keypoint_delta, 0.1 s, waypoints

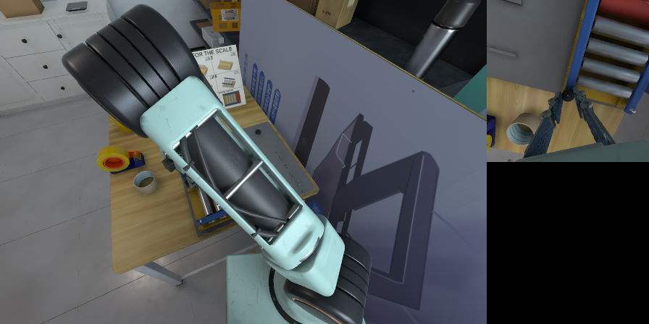R -207 652 396, -1 100 1, 79 2 -61, 27. Camera 734, 0 80 60, 100 0 0

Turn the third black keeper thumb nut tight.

R503500501534500493474499512
